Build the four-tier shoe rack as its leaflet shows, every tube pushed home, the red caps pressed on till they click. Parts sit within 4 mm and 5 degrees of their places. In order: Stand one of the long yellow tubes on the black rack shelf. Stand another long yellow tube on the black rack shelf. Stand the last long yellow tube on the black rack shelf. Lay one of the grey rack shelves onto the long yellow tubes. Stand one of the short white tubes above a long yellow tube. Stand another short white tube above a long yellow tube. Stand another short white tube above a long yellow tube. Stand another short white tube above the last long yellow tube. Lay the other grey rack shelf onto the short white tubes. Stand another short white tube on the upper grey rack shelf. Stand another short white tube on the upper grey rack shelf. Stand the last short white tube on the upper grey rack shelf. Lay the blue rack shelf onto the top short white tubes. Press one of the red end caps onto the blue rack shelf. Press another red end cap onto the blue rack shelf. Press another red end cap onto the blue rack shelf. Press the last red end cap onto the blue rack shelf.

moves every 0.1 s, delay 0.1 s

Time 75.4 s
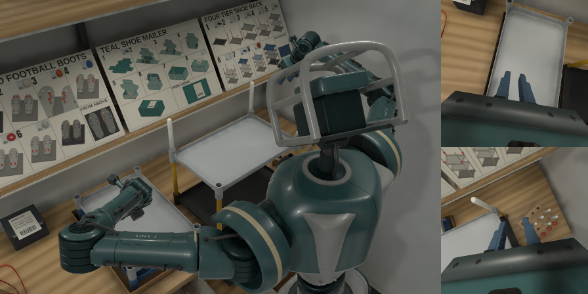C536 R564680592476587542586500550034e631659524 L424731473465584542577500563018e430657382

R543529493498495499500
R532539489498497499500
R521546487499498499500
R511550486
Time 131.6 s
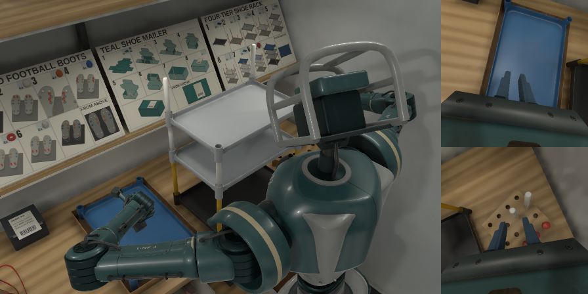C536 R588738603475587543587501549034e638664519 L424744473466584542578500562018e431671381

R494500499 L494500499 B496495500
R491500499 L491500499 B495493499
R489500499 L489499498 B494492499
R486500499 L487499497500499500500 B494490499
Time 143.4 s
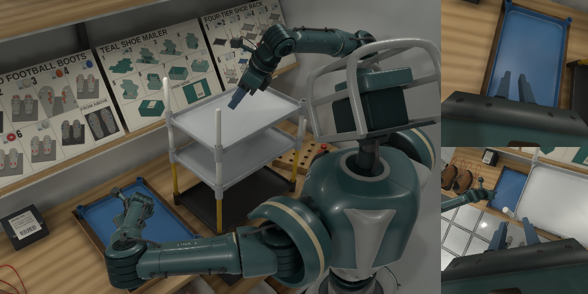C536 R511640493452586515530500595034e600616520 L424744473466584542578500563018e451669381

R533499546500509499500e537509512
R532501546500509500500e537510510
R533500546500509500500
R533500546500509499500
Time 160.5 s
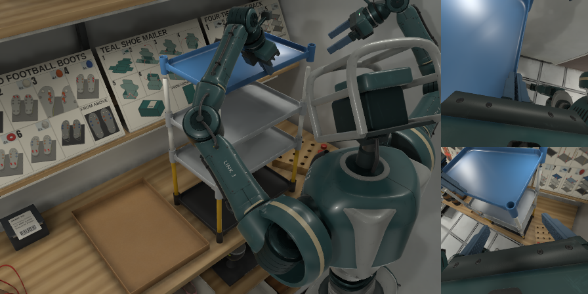C536 R583624549428567518524500597110e664647517 L535634521540584537566502425003e489629442

L500499500502500502500
hold
hold
L498504499502500501500
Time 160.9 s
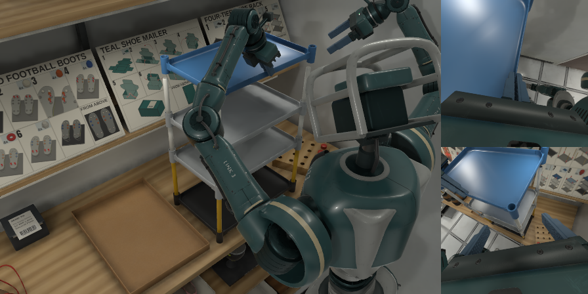C536 R583624549428567518524500597110e664647517 L535634521539584538565503424003e489629442

L498509498
L498512498
L499513499
L500513500
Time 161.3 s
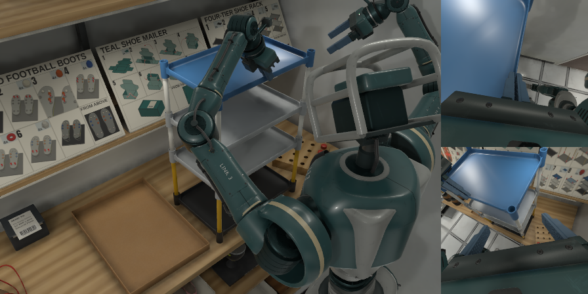C536 R583624549428567518524500597110e664647517 L535639520539584538566504425003e485632442

L500512500
L499512500
L499512500
L500507500
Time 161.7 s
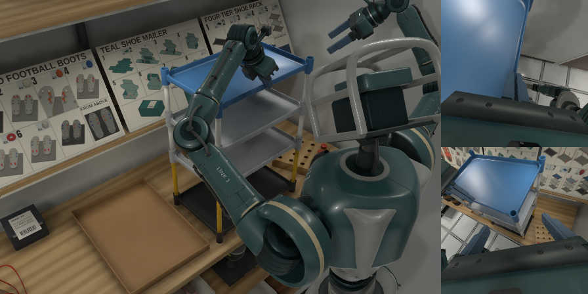C536 R583624549428567518524500597110e664647517 L534645520539584538566504425003e483636442

hold
L500503501
hold
hold
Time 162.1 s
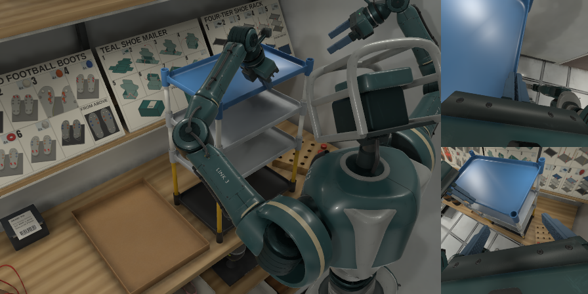C536 R583624549428567518524500597110e664647517 L535645520539584538565504425003e483636441

R500500500
hold
L500501501
L500500501500500500515
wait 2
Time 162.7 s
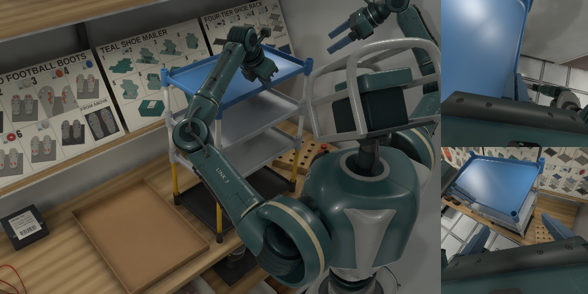C536 R583624549428567518524500597110e664647517 L534645520539584538566503425010e483636442

hold
R501500500500499500460 L499499500
R513500503500499500460 L495490496
R528501506500500500460 L490478490e497486492
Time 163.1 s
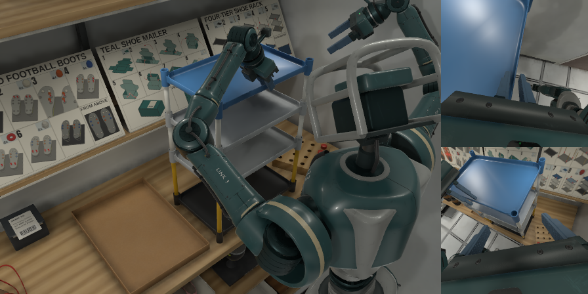C536 R584624549428567517523500597101e664647516 L534644520539584538565504425018e483635441

R529500511499505500460 L483472481
R521500517498511499460 L477471472
R508500521498516498462 L472480466
R500500523498518498500 L469489462
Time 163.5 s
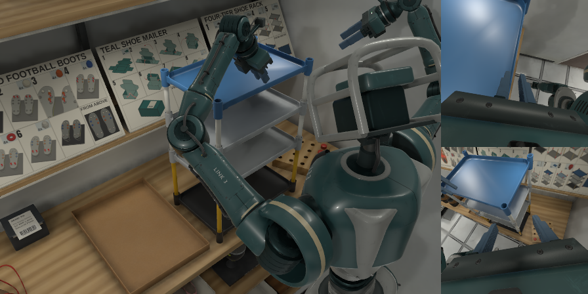C536 R594624555430567524534502594065e666649515 L526633511539584539566505425018e476631433

R498501523498519498500 L468495460e471505468
R498501523498519498500e495490502 L469497459
R498501523498519498500 L469497458
R499500523498519498500 L468497458
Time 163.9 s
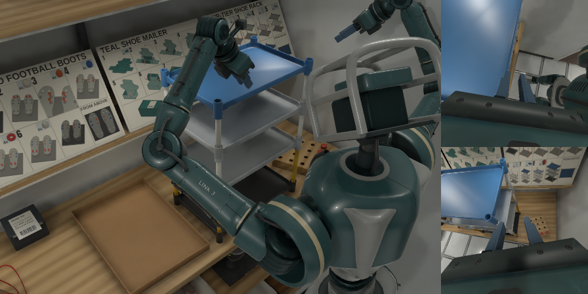C536 R594625565441570540559503581040e663644517 L513631494539584539566504425018e464634419

R498501523498519498500 L468500459
R499502522498519499500 L468503460
R499504520498519499500 L468506461e484512463
R500506519499519498500 L467510462
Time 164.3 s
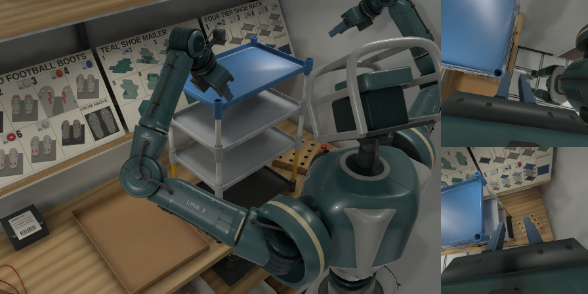C536 R593625575456573552579504561040e659641519 L499631476539583539566504425018e456639404

R500507518498519498500 L466515464
R500509516498519498500 L467520467
R501512515498519498500 L467525469500500501500
R502514514498518498500e492494503 L468528471
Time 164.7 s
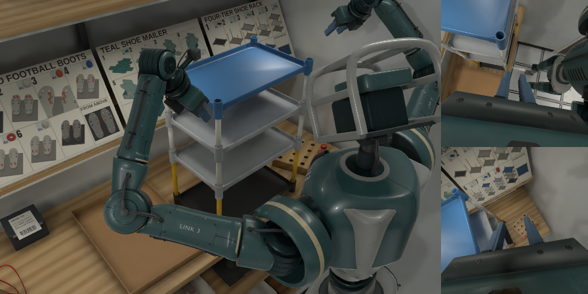C536 R593629583474576560593503536040e654638521 L485638460539584539566504425018e451648387

R501526515499515499500e498501502 L469529472
R501542517500511499500 L469530473
R502553515499507499500 L474526478
R503555510499505500500 L480520483
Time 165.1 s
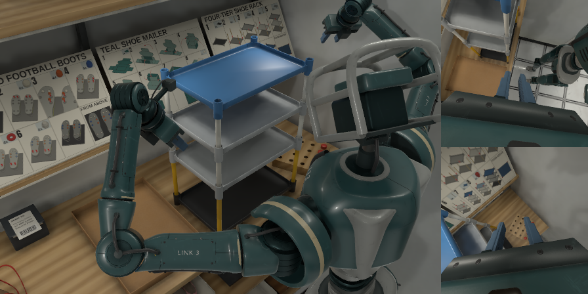C536 R593643589488577563599502517040e655642522 L471651448539584539566505425018e451657371

R504556505500505500500 L487512489
R504555503500505500500
R504555502499505499500
R504556503499505499500
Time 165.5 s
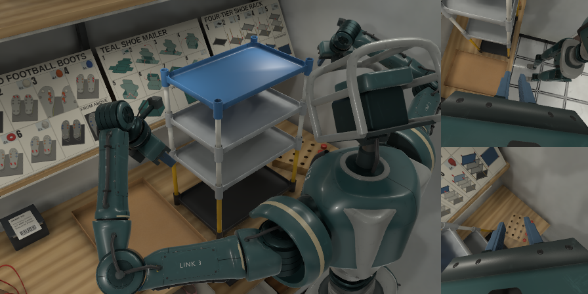C536 R595667591493578563600501509040e660651521 L467655445539584539565505425018e452658368

R504557503500504500500
R504555502500504500500e504508497
R504555502499505499500 Le501496496
R503554502500505500500
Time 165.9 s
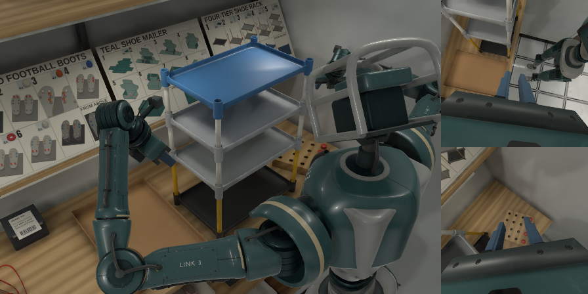C536 R597691593498578562600501502040e661655520 L467655445539584538566504425018e452658367

R505557500500505500500 L500501500
R506557498499505500500
R507555496 L500500500
R508554494500501499500
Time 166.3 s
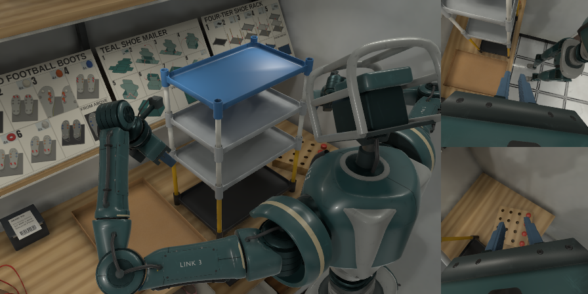C536 R599716592503579561600501494040e660658521 L467655445539584538565504425018e452657367

R510555491
R510554489
R511553491
R510552496
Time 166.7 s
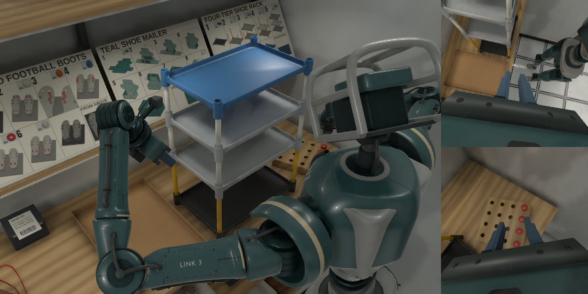C536 R603739588504579561600500494040e658662522 L467655445539584538566504425018e452657367

R507544505
R504534512
R501520510
R500507504
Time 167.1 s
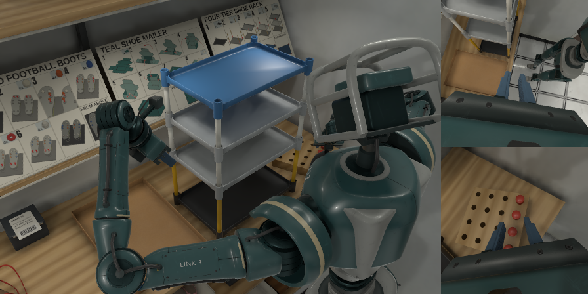C536 R606757591504579561600500494040e652667526 L467655445539584538566504425018e452657367

hold
hold
R502508507
R503518513
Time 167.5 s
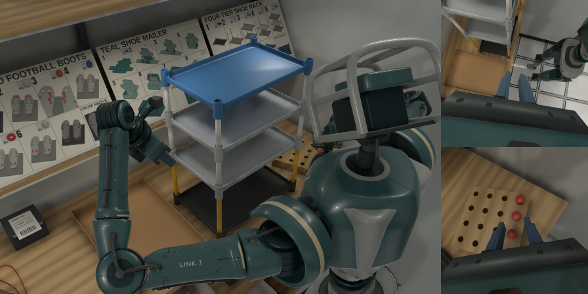C536 R606758592504579561600500494040e651667526 L467655445539584539566504425018e452657367

R503522516
R503520516e484508506
R502517513e485507505
R501513510501500500500e487507504
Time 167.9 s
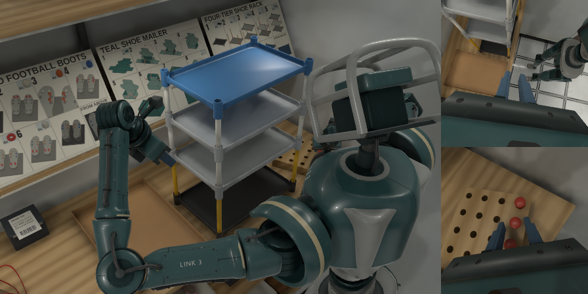C536 R607767599504579561600500494040e644671529 L467655445539584538566504425018e452657367

R501507506
hold
hold
R500501500500500500460
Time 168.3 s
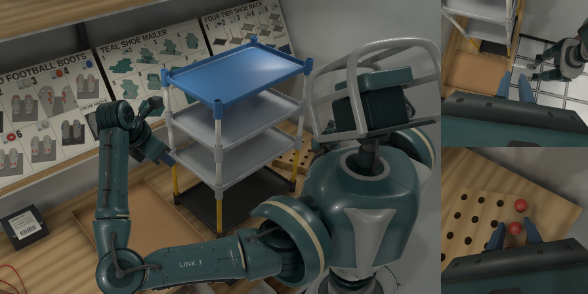C536 R607769601504579562600500494040e642672529 L467655445539584539566504425018e452657367

hold
hold
hold
hold
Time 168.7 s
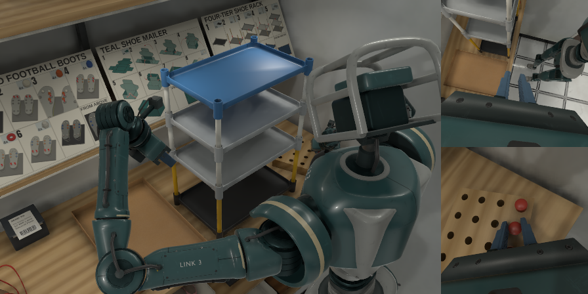C536 R607769601504579562600500494026e642672529 L467655445539584539566504425018e452657367

hold
R501498500
R501484500
R500467500
R499454500
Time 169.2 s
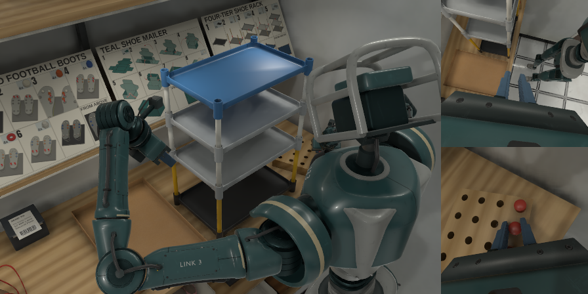C536 R607765601504579562600500494025e646669528 L467655445539584538566504425018e452657367

R498447501
R496445505e517481493
R493445510499500500500
R489446513
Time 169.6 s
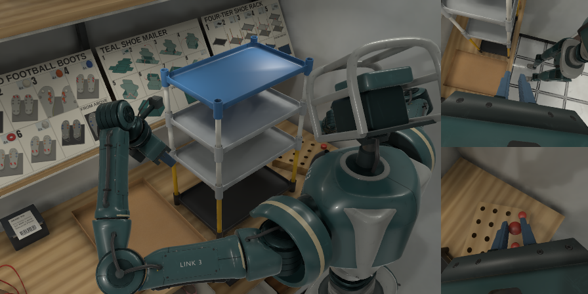C536 R606742602504579562600500494025e654661525 L467655445539584538566504425018e452657367

R487447514
R489446512
R492446509
R496445505500499500500e503488497
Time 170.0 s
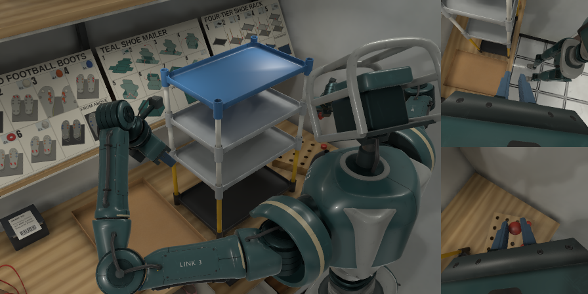C536 R601719607504579561600500494025e654657525 L467655445539584538566504425018e452657367

R498445503500498500500e503487497
R499445501500498501500e503488497
R500444501
R500445500500499500500
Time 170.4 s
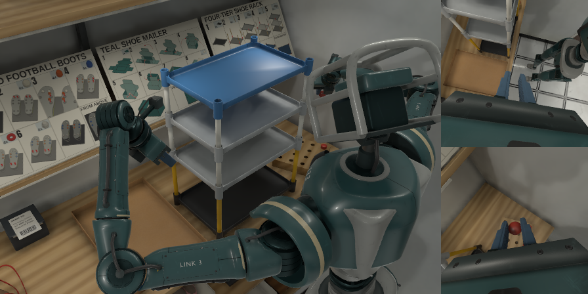C536 R601695608501579561600501497025e655652524 L467655445539584538566504425018e452657367

R499444500500498499500
R499444500500498500500
R499444500
R500444500500499500500e488478502
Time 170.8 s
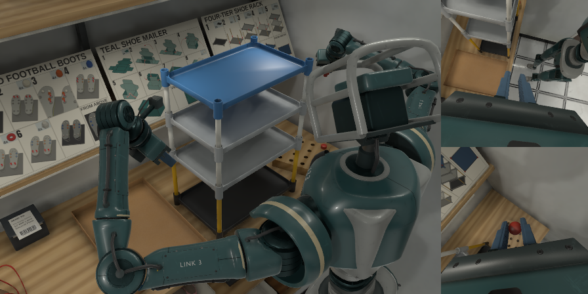C536 R600670608500579562600501500025e652646524 L467655445539584538566504425018e452657367

R499445500500498500500
R498443497500498500500
R496446492500498500500
R490449484500497500500
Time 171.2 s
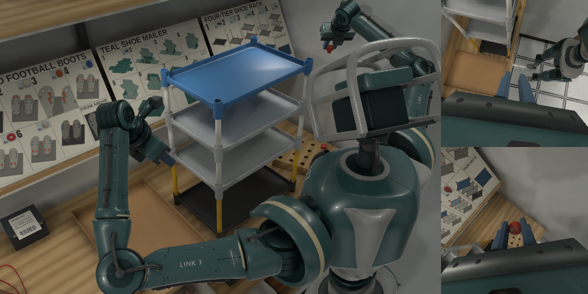C536 R600646607498579561600501502025e646636525 L467655445539584539566504425018e452657367

R485455475500495500500e491478495
R480465465501492499500
R476476457500489500500
R474486453500488500500
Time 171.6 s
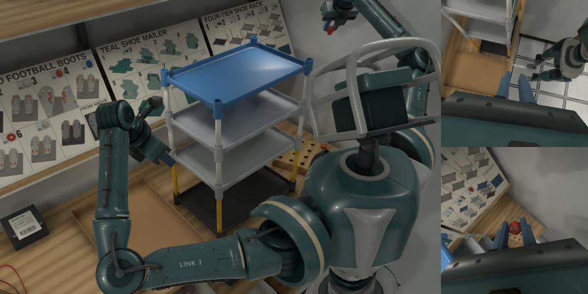C536 R593628595493578562599500512025e644630523 L467655445539584538566504425018e452657367

R473494451500488500500
R472499450499488500500e506498496
R471500450499489500500e503496496
R471501450499489500500e500496498
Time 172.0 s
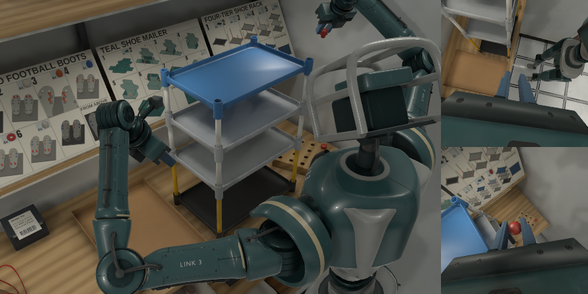C536 R581625574482578559596500529025e647629521 L467655445539584538566504425018e452657367

R473502453499490501500e498496499
R479508463499492501500e500499500
R486514475500495500500e502503500
R493512488499497500500
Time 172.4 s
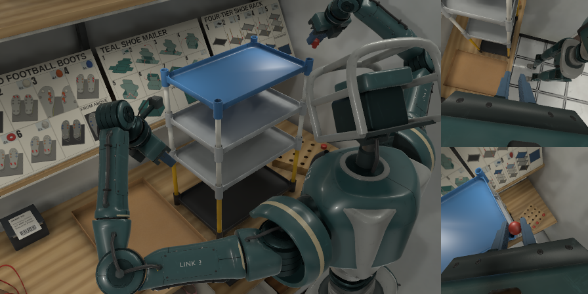C536 R571627556475578557591500541025e647628521 L467655445539584539566504425018e452657367

R497505496
R499501500
hold
R500501501
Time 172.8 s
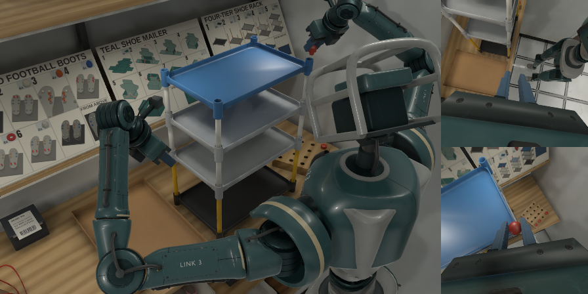C536 R570630554474579555590500543025e647629521 L467655445539584538566504425018e452657367

R498507501
R497514501
R498517501
R499516501
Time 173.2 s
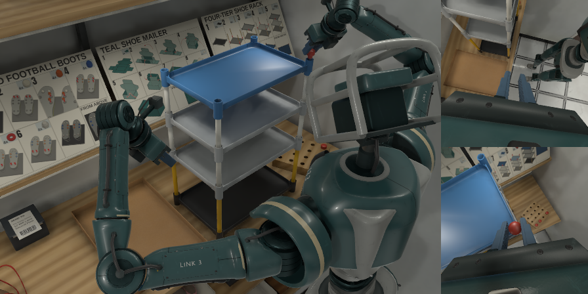C536 R569634554474579555590500543025e648631522 L467655445539584538566504425018e452657367

R500514500
R500511500
R500510500
R500509502
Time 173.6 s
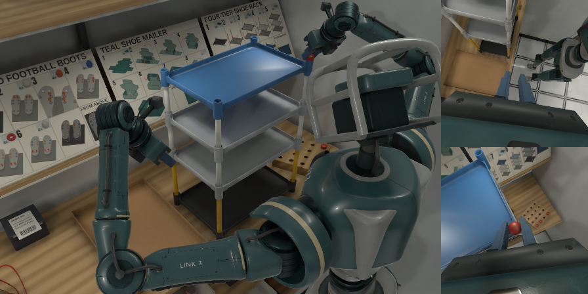C536 R569637553473578557590500543025e649633522 L467655444539584539566505425018e452657367

R500506503
R500502503
R500498502
R500495501
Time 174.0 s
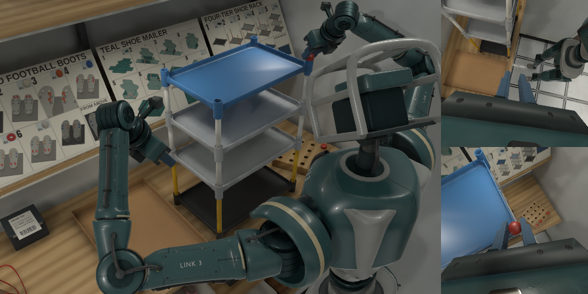C536 R569636554474579556590500543025e648632522 L467655445539584538566504425018e452657367

hold
hold
hold
hold
R499502500
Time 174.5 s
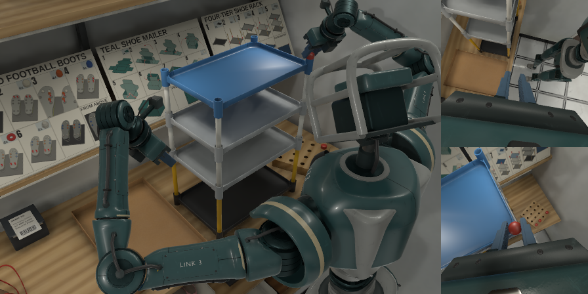C536 R569636554474579555590500543025e648632522 L467655445539584538566504425018e452657367

R499505499501500501519
R500504500
hold
hold
